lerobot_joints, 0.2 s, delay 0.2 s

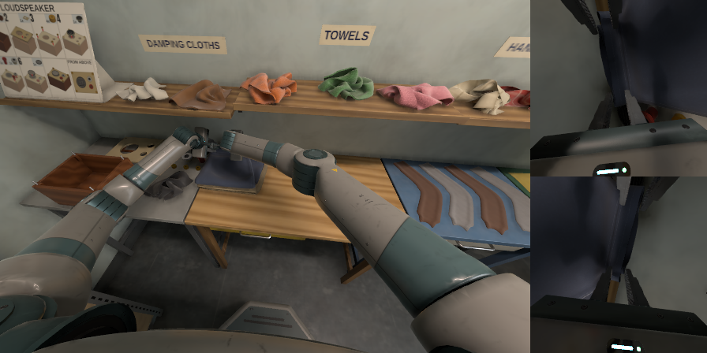R joints 73 -17 -93 41 34 -58 -17, 835 199 854, 71 5 -70, 70 4 71, 30. L joints 47 39 -44 83 36 -59 -63, 836 348 855, 70 -5 -71, -71 5 -70, 30. Torso joints 710. Base. Camera 136 11 1433, 67 6 -74, 10 -100 0
{"right_j1.pos": 73.5, "right_j2.pos": -17.1, "right_j3.pos": -93.3, "right_j4.pos": 40.9, "right_j5.pos": 34.3, "right_j6.pos": -58.3, "right_j7.pos": -17.1, "right_grip.pos": 24, "left_j1.pos": 46.9, "left_j2.pos": 38.7, "left_j3.pos": -43.6, "left_j4.pos": 83.0, "left_j5.pos": 36.0, "left_j6.pos": -58.7, "left_j7.pos": -62.7, "left_grip.pos": 23, "t1.pos": 709.6, "forward.pos": 0.0, "left.pos": 0.0, "turn_left.pos": 0.0}

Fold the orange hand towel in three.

{"right_j1.pos": 77.7, "right_j2.pos": -17.6, "right_j3.pos": -104.7, "right_j4.pos": 40.9, "right_j5.pos": 43.3, "right_j6.pos": -54.9, "right_j7.pos": -12.1, "right_grip.pos": 35, "left_j1.pos": 46.4, "left_j2.pos": 38.9, "left_j3.pos": -43.2, "left_j4.pos": 83.3, "left_j5.pos": 35.6, "left_j6.pos": -57.6, "left_j7.pos": -62.4, "left_grip.pos": 35, "t1.pos": 709.1, "forward.pos": 0.1, "left.pos": 0.0, "turn_left.pos": 0.0}
